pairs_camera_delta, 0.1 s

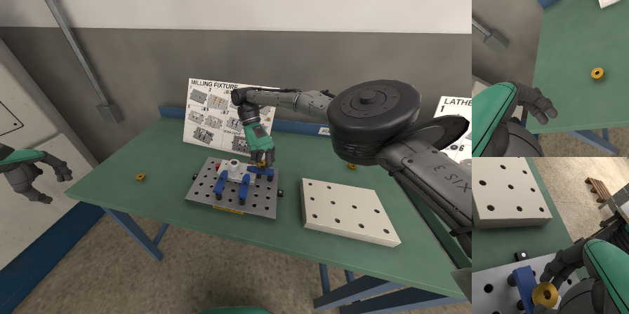R 88 18 542, 0 76 65, 47 57 -67, 24, tips 15 27 124, 24 65 125, 6 66 125, -10 43 56, -22 41 51. L -431 72 374, 0 75 66, 20 65 -74, 50, tips 15 -15 125, 23 -79 126, 6 -79 125, -10 -40 66, -21 -39 60. Base. Head -2 35. Camera 472, 0 -75 -66

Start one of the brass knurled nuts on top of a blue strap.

R: position x=+0 y=+7 z=+5 rotation rx=+0.5 ry=+0.0 rz=+0.0 grip=-15 thumb thumb_x=+3 thumb_y=+27 thumb_z=-10 index index_x=-2 index_y=-13 index_z=-4 middle middle_x=-1 middle_y=-14 middle_z=-6 ring ring_x=+0 ring_y=+0 ring_z=+0 little little_x=+0 little_y=+0 little_z=+0 | L: position x=+0 y=+0 z=+0 grip=-1 thumb thumb_x=+0 thumb_y=+0 thumb_z=+0 index index_x=+0 index_y=+0 index_z=+0 middle middle_x=+0 middle_y=-1 middle_z=+0 ring ring_x=+0 ring_y=+0 ring_z=+0 little little_x=+0 little_y=+0 little_z=+0 | base forward=+0 left=+0 turn_left=+0.0
